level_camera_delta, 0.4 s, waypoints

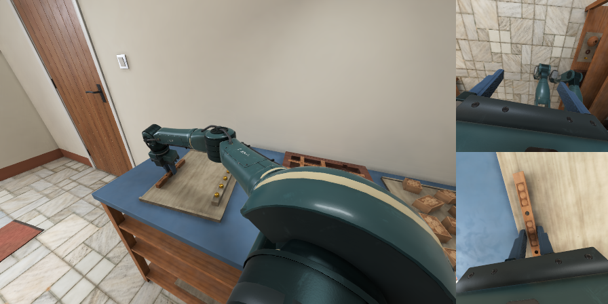R -262 441 592, 7 97 22, 96 0 -29, 23. L -379 321 -179, -1 100 0, 54 1 84, 110. Base. Head -57 30. Camera 469, 0 50 87, 100 0 0

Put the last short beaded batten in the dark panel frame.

R500495500500500500486 L500500500 E501500
